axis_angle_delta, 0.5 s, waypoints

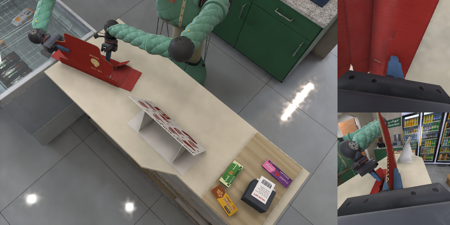R 763 -348 167, -10 99 0, 99 10 12, 3. L 639 -192 40, 46 4 -89, -88 -9 -46, 0. Base. Camera 1377 580 1499, -39 -18 -90, -51 86 5

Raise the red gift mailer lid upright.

right position: 1.1 0.1 -0.2; rotation: -0.09 0.99 0.05 8.2; gripper: 0.0
left position: 0.0 0.0 -0.5; rotation: 0.15 0.99 0.03 0.8
base: 0.0 0.0 0.0
